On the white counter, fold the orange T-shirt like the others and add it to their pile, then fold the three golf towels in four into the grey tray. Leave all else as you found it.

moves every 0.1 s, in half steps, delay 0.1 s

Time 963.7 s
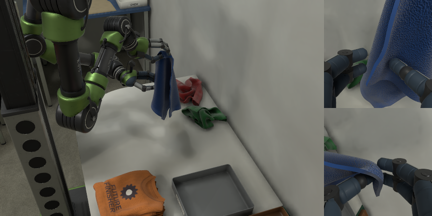C540 R499681543589537528540409494000t500492641i512508644m488508644e429680452 L488728556598517487487500401030t500524646i512477647m488477647e367674553

hold
hold
hold
hold
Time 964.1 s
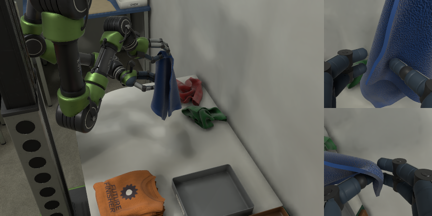C540 R499681543589537528540409494000t500492641i512508644m488508644e429680452 L488728556598517487487500401030t500524646i512477647m488477647e367674553

hold
hold
hold
hold
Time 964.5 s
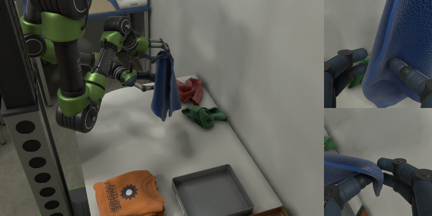C540 R499681543589537528540409494000t500492641i512508644m488508644e429680452 L488728556598517487487500401030t500524646i512477647m488477647e367674553

hold
hold
hold
hold
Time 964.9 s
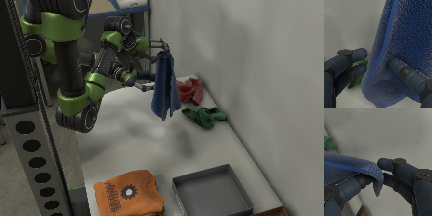C540 R499681543589537528540409494000t500492641i512508644m488508644e429680452 L488728556598517487487500401030t500524646i512477647m488477647e367674553

hold
hold
hold
hold
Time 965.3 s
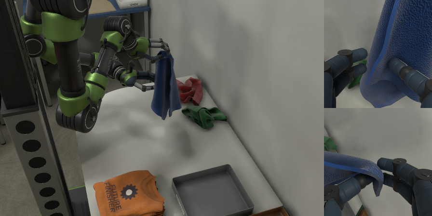C540 R499681543589537528540409494000t500492641i512508644m488508644e429680452 L488728556598517487487500401030t500524646i512477647m488477647e367674553

hold
hold
hold
hold
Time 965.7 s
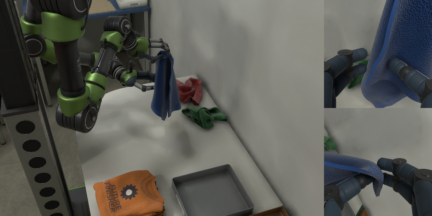C540 R499681543589537528540409494000t500492641i512508644m488508644e429680452 L488728556598517487487500401030t500524646i512477647m488477647e367674553

hold
hold
hold
hold
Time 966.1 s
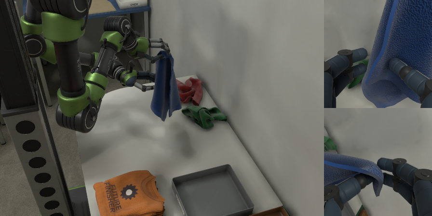C540 R499681543589537528540409494000t500492641i512508644m488508644e429680452 L488728556598517487487500401030t500524646i512477647m488477647e367674553

hold
hold
hold
hold
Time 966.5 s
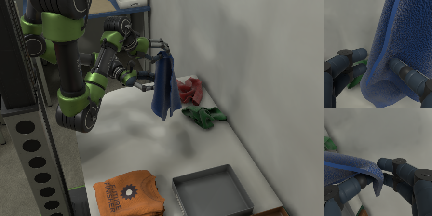C540 R499681543589537528540409494000t500492641i512508644m488508644e429680452 L488728556598517487487500401030t500524646i512477647m488477647e367674553

hold
hold
hold
hold
